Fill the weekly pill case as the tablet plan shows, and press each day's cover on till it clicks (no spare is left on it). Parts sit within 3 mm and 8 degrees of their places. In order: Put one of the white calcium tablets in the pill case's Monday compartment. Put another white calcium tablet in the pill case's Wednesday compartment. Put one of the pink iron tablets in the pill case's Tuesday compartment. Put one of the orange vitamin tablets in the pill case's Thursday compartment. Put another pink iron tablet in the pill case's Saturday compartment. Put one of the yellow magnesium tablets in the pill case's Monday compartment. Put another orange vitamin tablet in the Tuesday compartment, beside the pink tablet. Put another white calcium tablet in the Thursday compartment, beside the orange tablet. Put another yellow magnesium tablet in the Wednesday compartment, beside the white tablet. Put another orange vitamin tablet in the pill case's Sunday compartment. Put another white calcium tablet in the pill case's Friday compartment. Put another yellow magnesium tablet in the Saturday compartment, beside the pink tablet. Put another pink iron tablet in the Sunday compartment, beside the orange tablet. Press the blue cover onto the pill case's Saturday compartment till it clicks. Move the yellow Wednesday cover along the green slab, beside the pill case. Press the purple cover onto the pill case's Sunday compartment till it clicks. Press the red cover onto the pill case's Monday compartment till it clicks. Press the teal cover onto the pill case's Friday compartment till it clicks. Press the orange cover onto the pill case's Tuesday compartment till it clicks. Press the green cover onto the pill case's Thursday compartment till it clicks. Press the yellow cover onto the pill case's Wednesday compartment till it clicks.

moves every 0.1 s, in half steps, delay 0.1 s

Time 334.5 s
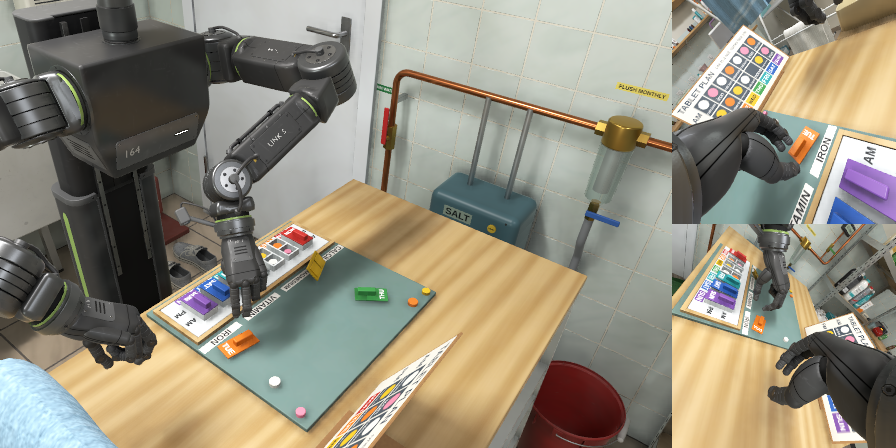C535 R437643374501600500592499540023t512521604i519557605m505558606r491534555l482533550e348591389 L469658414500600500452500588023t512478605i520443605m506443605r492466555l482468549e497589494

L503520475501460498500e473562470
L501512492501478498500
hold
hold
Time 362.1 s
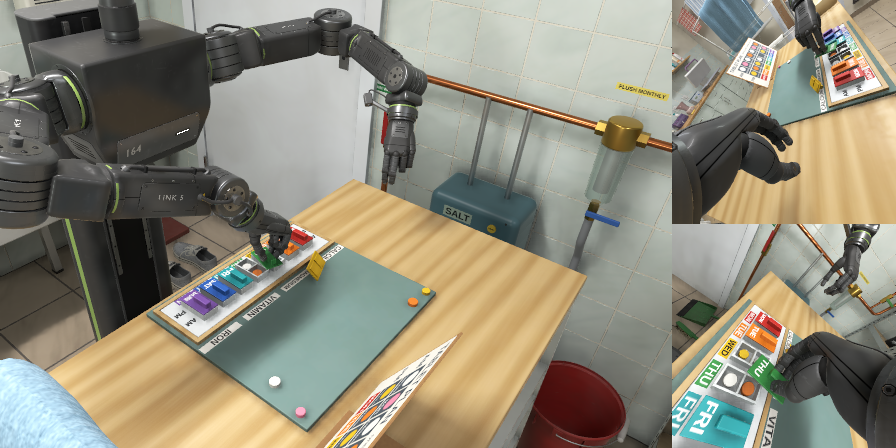C535 R474658452501600499567500574007t513529604i519550605m505548605r492536547l482535543e406587389 L536643507500600499512501599023t512479605i520443606m506443606r492466555l481466549e501592591

R469530507501478503500
hold
hold
hold
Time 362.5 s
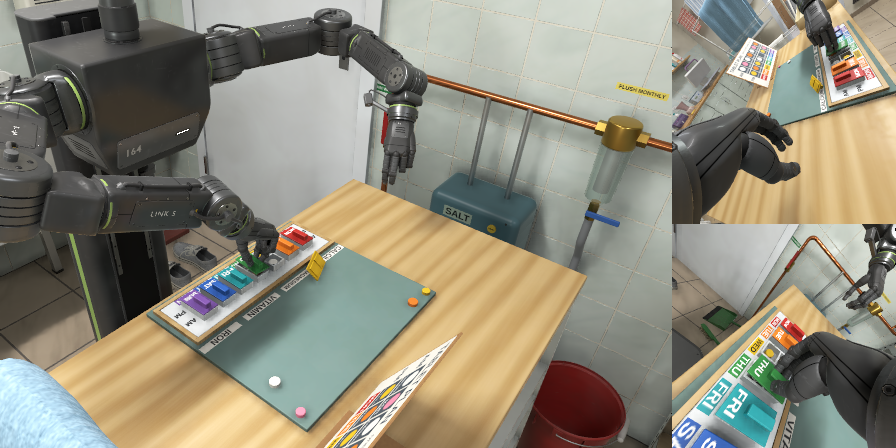C535 R470661453500600500560500580007t513529604i519550605m505548605r492536547l482535543e406590388 L536643506500600499512501599023t512479605i520443606m506443606r492466555l481466549e501592591

hold
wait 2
R496502500501492496500
R496502500502484494500
R496502500502484494500
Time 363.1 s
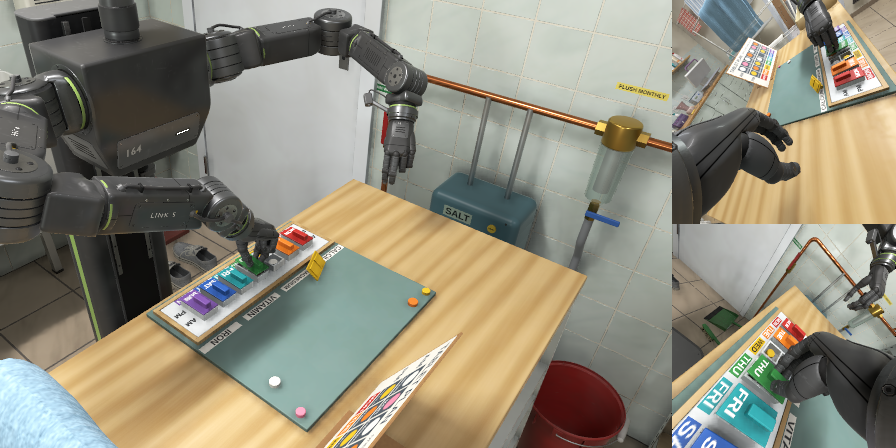C535 R470662453501600500557499582007t513529604i519550605m505548605r492536547l482535543e405591388 L536643507500600499512501599023t512479605i520443606m506443606r492466555l481466549e501592591

R496504500t500517494
R496506500
R497508501500498500500
hold
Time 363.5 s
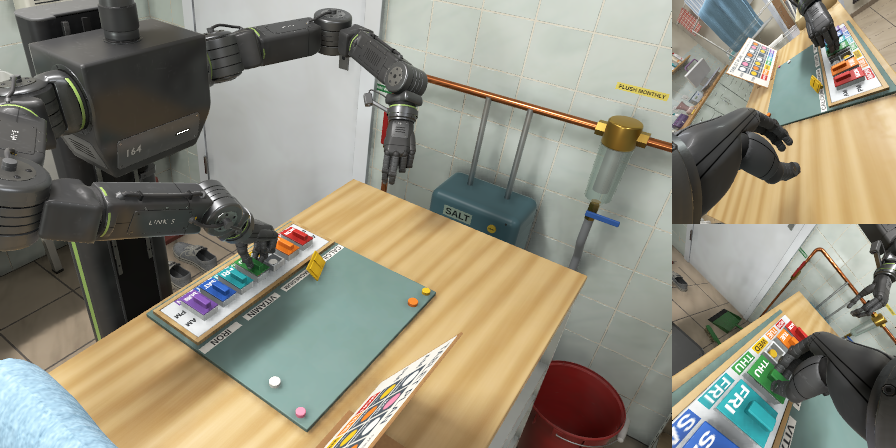C535 R470663453502600501553498585007t512529604i519550605m505548605r492536547l482535543e405592388 L536643507500600499512501599023t512479605i520443606m506443606r492466555l481466549e501592591

R498504499
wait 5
Rt501508498i500496499m500495498
Rt501500500i500499500m500499500
Rt500499500i500501500m500501500
Rt500499500i500502500m500502500
Rt500498500i500502500m500502500
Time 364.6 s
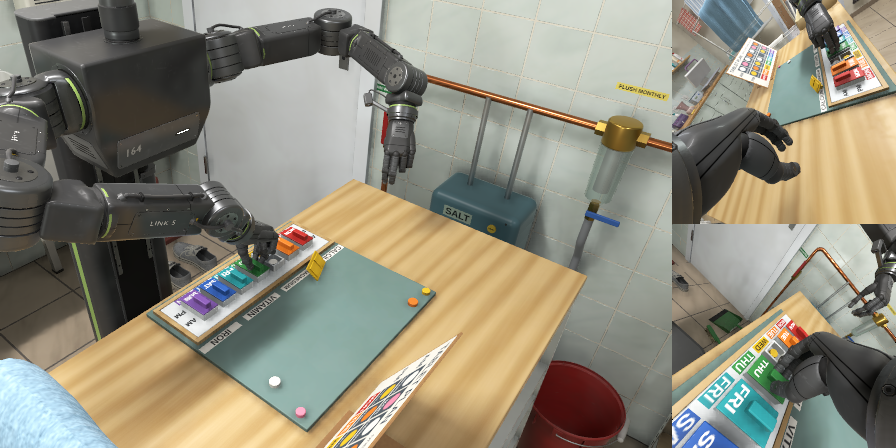C535 R470663453502600501553498585010t513528604i520551605m505550606r492536547l482535543e405592388 L536643507500600499512501599023t512479605i520443606m506443606r492466555l481466549e501592591

Ri500502500m500502500
Rt500497500
R497502501i499500500
R497504501t499497500i500499500
R496508500
R496512499
